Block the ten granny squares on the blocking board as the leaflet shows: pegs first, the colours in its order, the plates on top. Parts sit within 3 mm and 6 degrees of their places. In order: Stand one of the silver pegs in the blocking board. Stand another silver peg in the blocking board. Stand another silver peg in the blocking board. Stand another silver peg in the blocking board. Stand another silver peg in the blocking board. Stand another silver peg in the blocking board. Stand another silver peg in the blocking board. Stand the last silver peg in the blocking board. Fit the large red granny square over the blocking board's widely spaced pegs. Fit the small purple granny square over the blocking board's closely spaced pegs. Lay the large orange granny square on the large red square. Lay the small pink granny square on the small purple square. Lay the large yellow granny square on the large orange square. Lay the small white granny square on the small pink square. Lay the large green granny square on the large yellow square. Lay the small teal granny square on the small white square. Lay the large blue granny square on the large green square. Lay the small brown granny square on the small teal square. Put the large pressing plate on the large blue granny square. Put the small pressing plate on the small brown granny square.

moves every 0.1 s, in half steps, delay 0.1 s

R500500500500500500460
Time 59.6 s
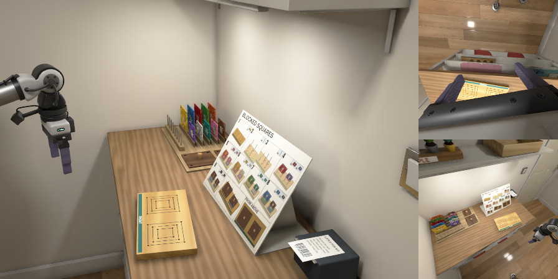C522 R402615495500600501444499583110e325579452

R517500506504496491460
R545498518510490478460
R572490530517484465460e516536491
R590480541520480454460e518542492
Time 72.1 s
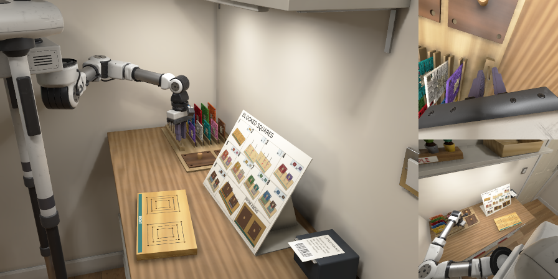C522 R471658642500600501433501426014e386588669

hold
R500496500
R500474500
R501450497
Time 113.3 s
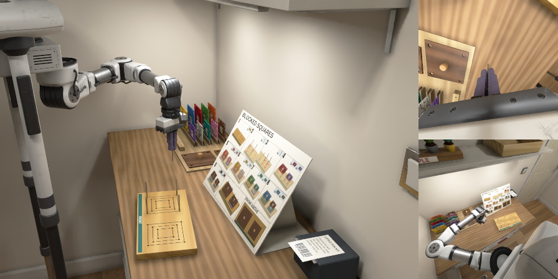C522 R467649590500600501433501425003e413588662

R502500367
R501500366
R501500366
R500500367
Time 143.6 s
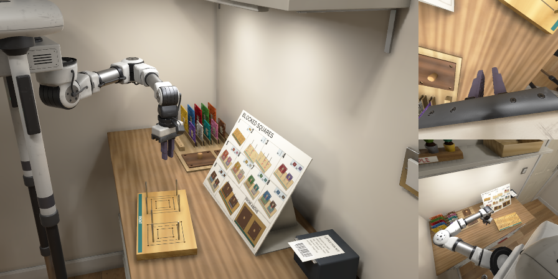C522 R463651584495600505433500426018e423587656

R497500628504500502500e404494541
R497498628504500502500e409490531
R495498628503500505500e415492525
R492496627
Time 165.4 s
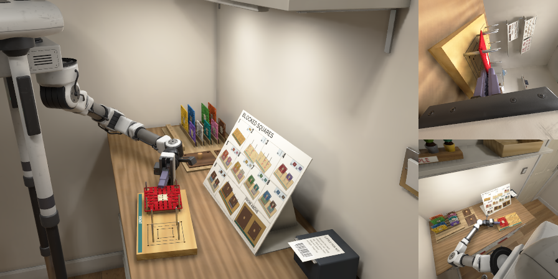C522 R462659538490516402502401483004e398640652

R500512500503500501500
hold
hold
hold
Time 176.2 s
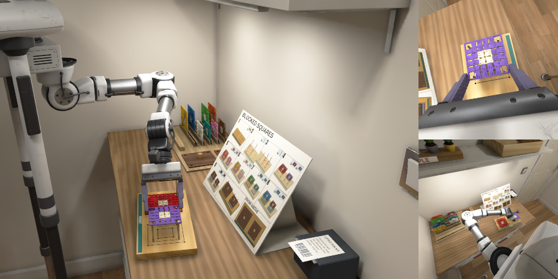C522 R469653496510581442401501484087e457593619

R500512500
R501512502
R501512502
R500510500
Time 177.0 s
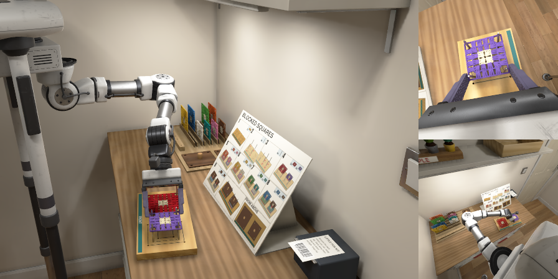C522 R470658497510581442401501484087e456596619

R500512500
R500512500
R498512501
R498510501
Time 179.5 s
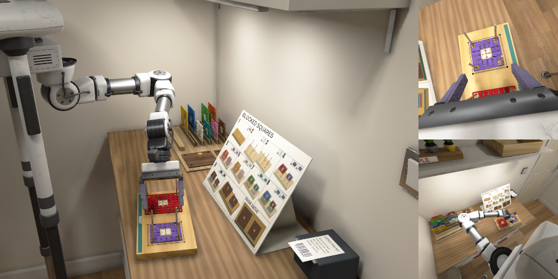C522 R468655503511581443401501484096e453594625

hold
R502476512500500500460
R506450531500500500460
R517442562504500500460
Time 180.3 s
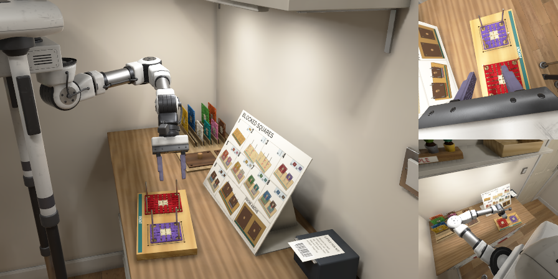C522 R475642526510586450401501483056e444584639

R535504630526498506500
R532506632527496507500
R529506631529496506500
R525506633528496505500
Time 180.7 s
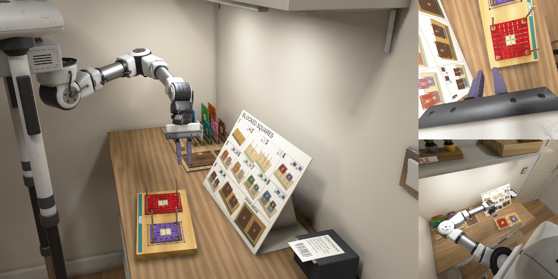C522 R482642554506594468402500481020e433577648

R524504634526496506500
R524502634526494506500
R521500633525494504500
R518498632524496505500
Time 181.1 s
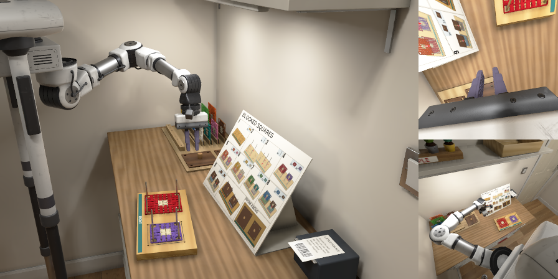C522 R487643582503599486403500478020e424571654

R518496632521496504500
R520496631521496504500
R518494632520496502500
R517490631520498502500
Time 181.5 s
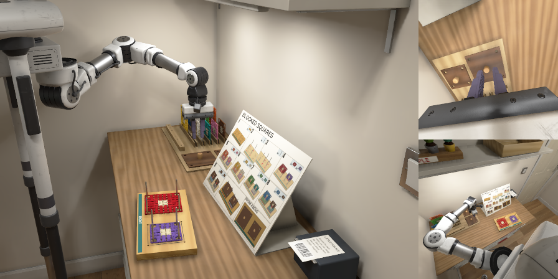C522 R491642611500600502403501475020e416567657

R517490631517496502500
R517492631517496502500
R517490631515496503500
R518488628514498501500
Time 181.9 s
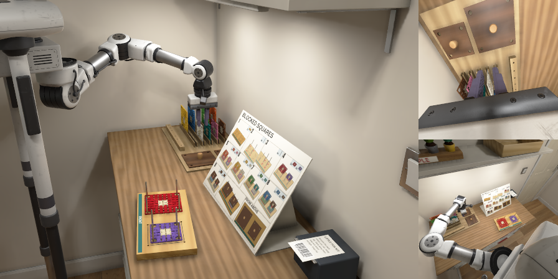C522 R494640640498599514404502472020e411565659

R516488629513498499500
R516490629512498500500
R518492628510498501500
R520492627509498499500
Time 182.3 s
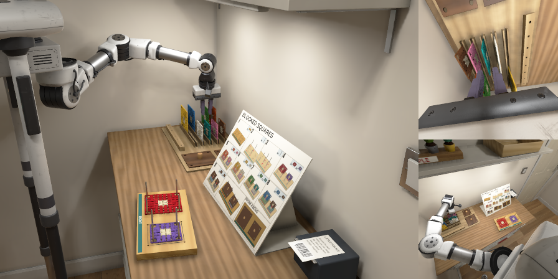C522 R497637668497597522404504471020e410565660

R519494625509498499500
R516498617
R516502601
R512512578502498499500
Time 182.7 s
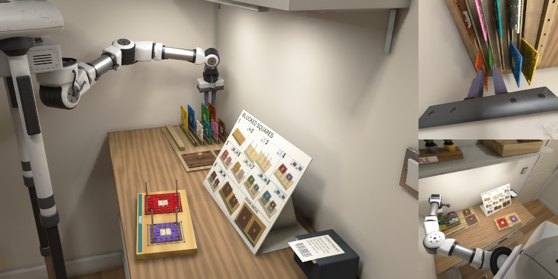C522 R501636694496597526405504470020e415570659

R508516551
R507512524
hold
hold
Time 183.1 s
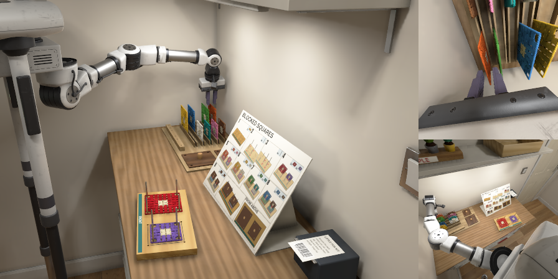C522 R502639703496596526405504469020e420575657

hold
R499512503
R500522507
R500526507
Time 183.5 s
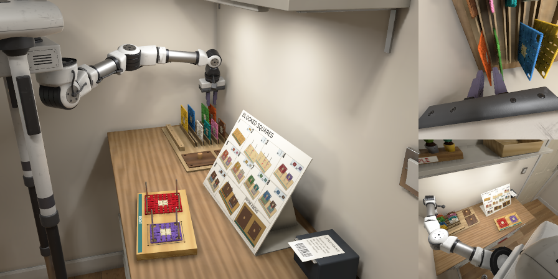C522 R502640704496596527405505469020e420575657

R501522506500502500500
R500512504
hold
hold
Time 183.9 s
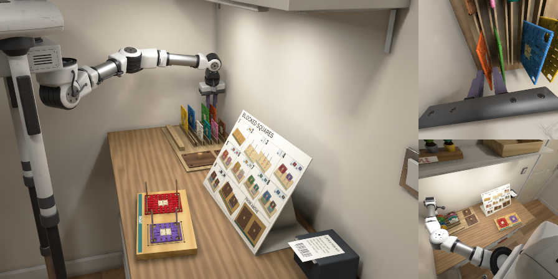C522 R502644705496596527405505470020e421578657

R499500498500500500480
hold
R500500500
hold
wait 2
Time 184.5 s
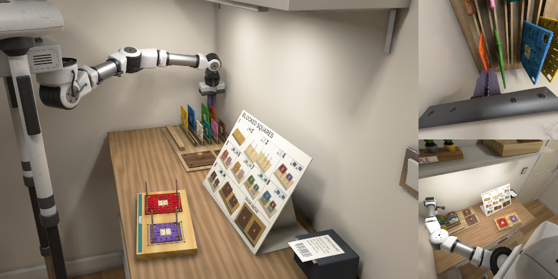C522 R502644705496596527405505470004e420578657

R500496500
R500474500
R496444498
R497410490501500495500
R497390479503500489500
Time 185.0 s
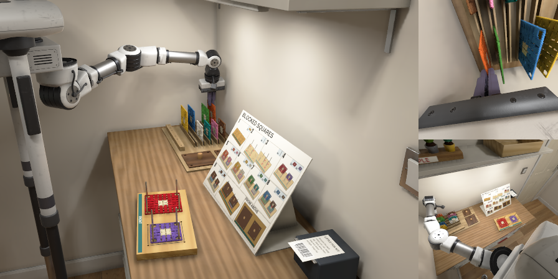C522 R502638705496596527405505470004e420575657

R494390453505500485500
R494406425505498481500
R491432399502496487500e444458507
R485458382499492494500e465494511
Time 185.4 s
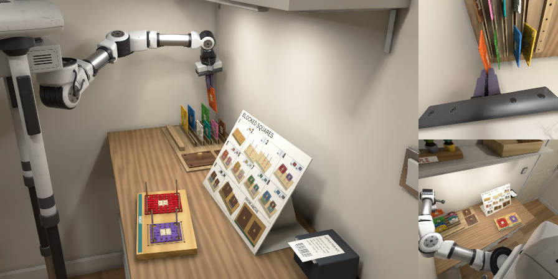C522 R501616695507595531406517470004e409560658

R482482372491488496500e478504510
R480500369481482499500e491504505
R476512366471480503500
R474524363463478503500
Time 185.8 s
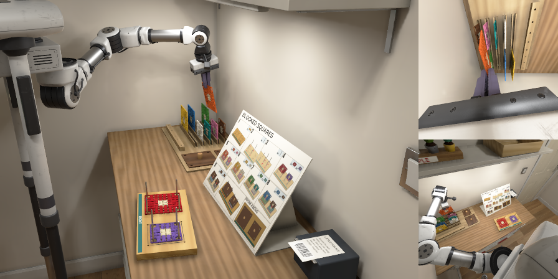C522 R497610668508596526410518461004e403559660

R471532365457474506500
R469536366452474509500
R468538364449472511500
R466540365446472515500
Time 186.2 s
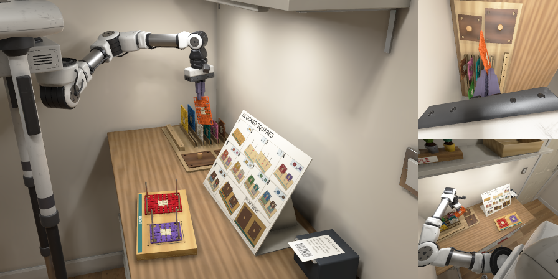C522 R491616639503600498418501442004e402564662

R466540365445472520500
R465540366444472523500
R463540367443472526500
R462540370444472527500
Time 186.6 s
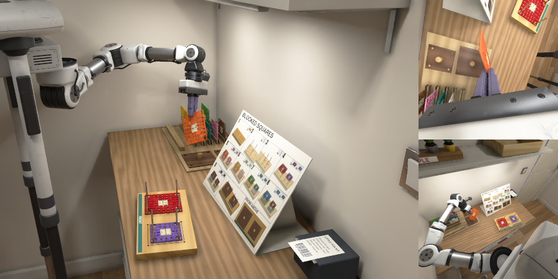C522 R484624610495592460434467433004e403577665

R462538370443472530500
R463538371444474532500
R464536373445478534500
R462536374448480534500
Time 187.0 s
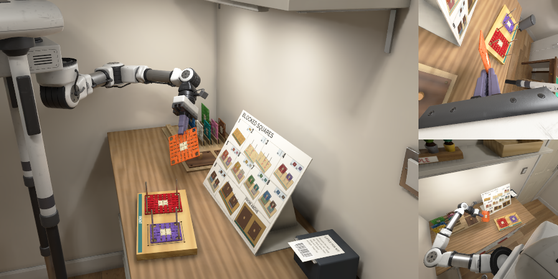C522 R475632582489567426458430443004e401597666

R463536376451482535500
R465536379453484534500
R467534385458486531500
R469532398467490526500
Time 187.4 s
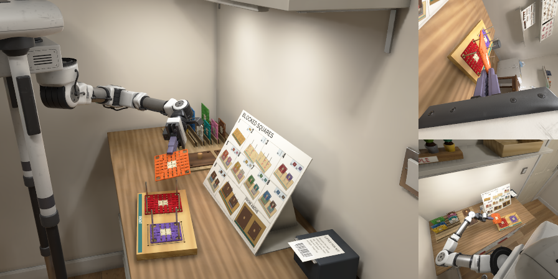C522 R467640556487533406485406469004e400620661

R477530423479494519500
R485526449489496513500
R493516476
R498506492
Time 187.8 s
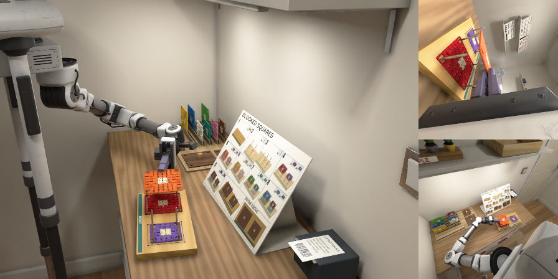C522 R462646539489514402501401486004e400634655

hold
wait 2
R500502500
R500506500
R500510500
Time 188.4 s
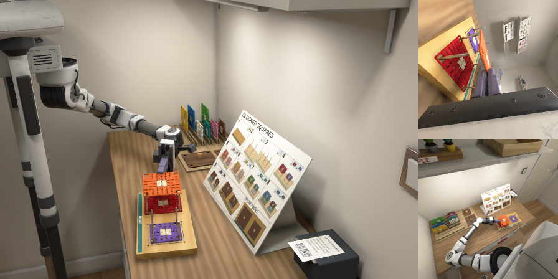C522 R462647538489514402501401486004e400635654

R500510500
R500512500
R500512500
R500512500
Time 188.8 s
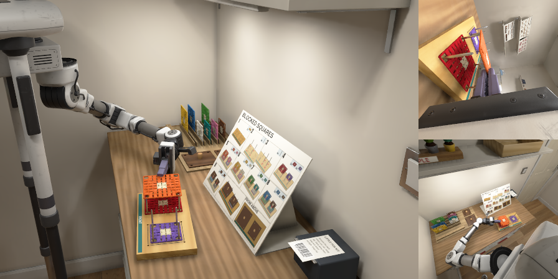C522 R462649538489514402501401486004e399636654

R500512500
R500512500
R500510500
R500510500
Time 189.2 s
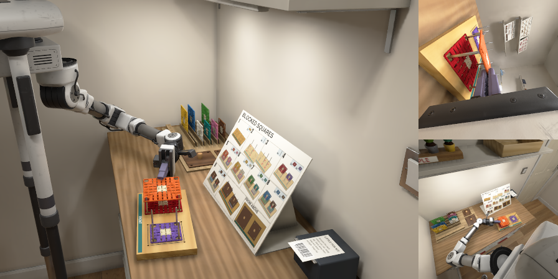C522 R462651538489514402501401486004e399637653

R500512500
R500512500
R500512500503500501500
R500512500
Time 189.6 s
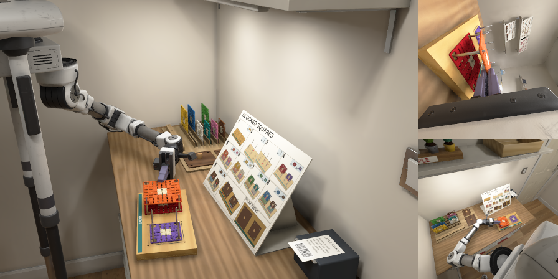C522 R461654538489514402501401486004e399638653

R502512499
R501512497
R499512498
R500512500
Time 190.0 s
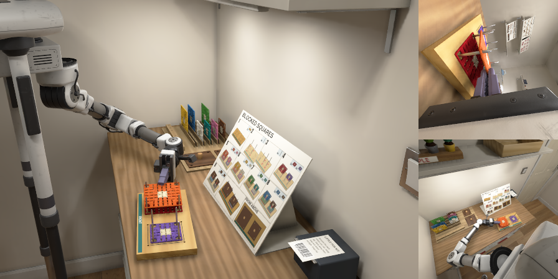C522 R462656538489515402501401485004e399638652

R500512500503500501500
R499512498
R499510498
R500508500
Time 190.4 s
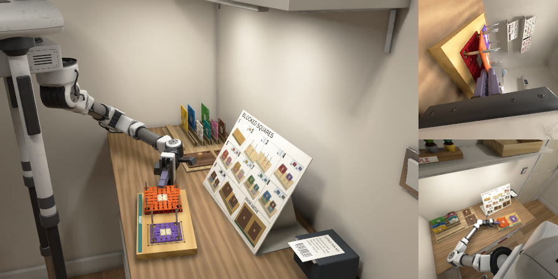C522 R461659537489516402502401484004e399639652

hold
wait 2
R500500500500500500512
hold
hold
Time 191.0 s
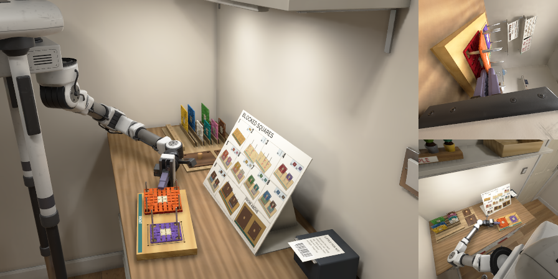C522 R461660537489516402502401484004e399639652

hold
hold
hold
R502502499509500499500
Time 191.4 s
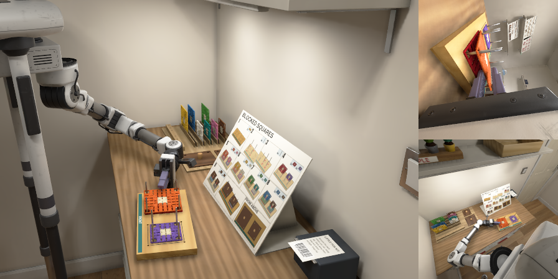C522 R461660537489516402502401484016e399639652

R501502497528500496500
R499502498541500495500
R498502501545500495500
R499502503545500495500
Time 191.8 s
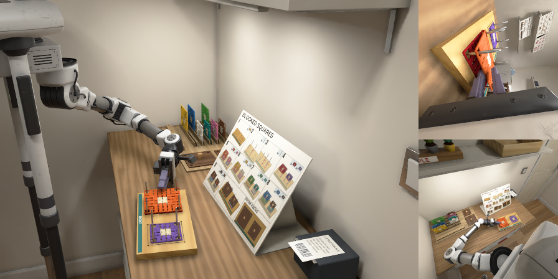C522 R462661537490533406500406467016e406627656

R500502504541500495500
R501496509535500496500
R500486516526500497500
R501474522517500497500
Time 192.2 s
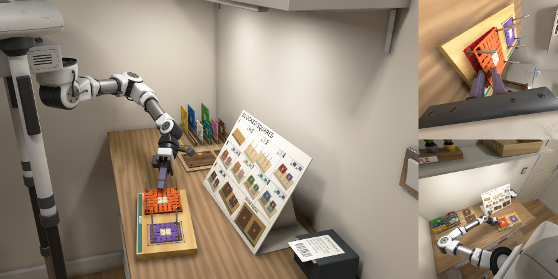C522 R462661538491560421497420440016e420601658

R502458527511500499500
R501458522
R500478512
hold
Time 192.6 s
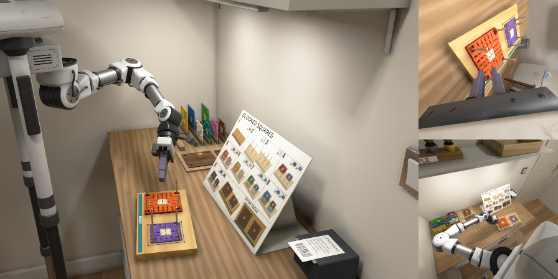C522 R462653543492567426496426433016e419589659

hold
R511508519504506486540
R522514543507514468540
R532518572515524450540
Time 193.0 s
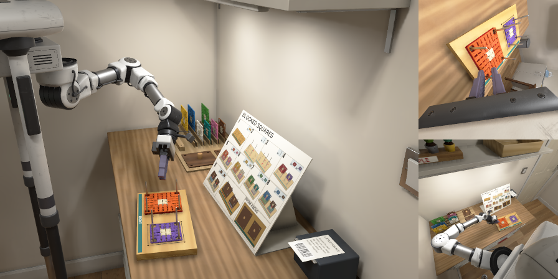C522 R463653545493568427492427432016e418588660

R539520595521532435540
R541516612525538431540
R541508620530540432540
R540502622536542433540
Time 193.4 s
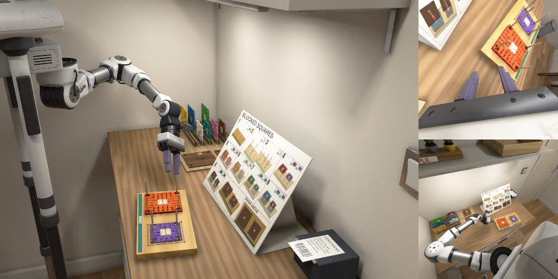C522 R470657564510577437448450431051e405588665

R537496624541544435538
R532492624544544440500
R530486625548546443500
R529482624553546447500
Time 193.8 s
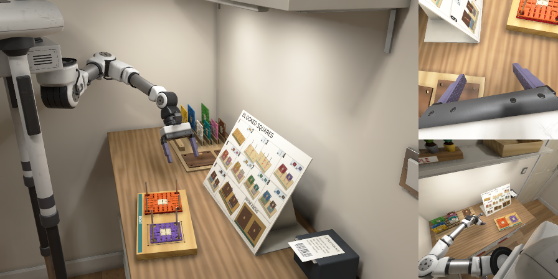C522 R478656591531583454415502447104e389584669

R526478621555546450500
R521474617558546456500
R518472616562544460500
R514470612567544464500e458456492
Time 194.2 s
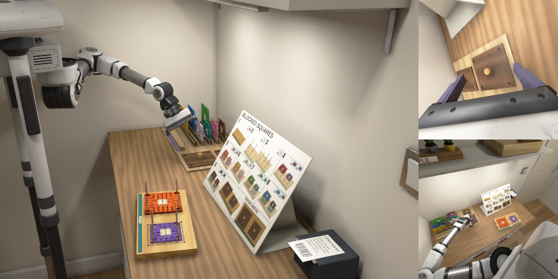C522 R484652618550582473413549489104e376579670

R511468607569544467500e462456490
R508464599569542472500e464458489
R506464596572540477500
R504466588575538482500
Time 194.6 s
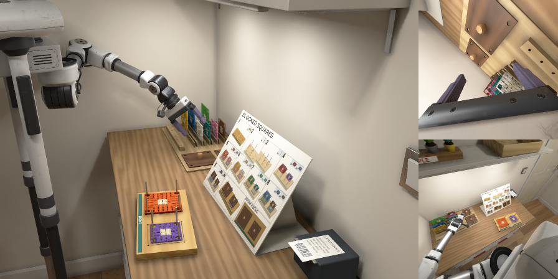C522 R486644641565576495433560544104e367570668

R506468579577536486500
R513478566576534489500
R526494557572532493500
R548518544555524499500
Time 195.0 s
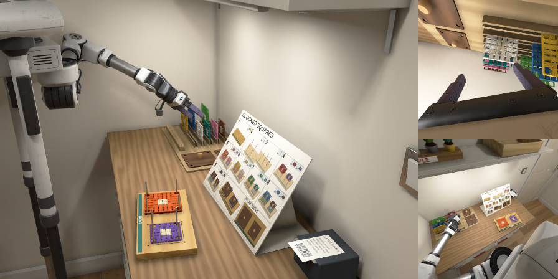C522 R488638658574565516458527586104e363566666

R565540532535516501500
R558542520519508501500
R539532512
R519516505
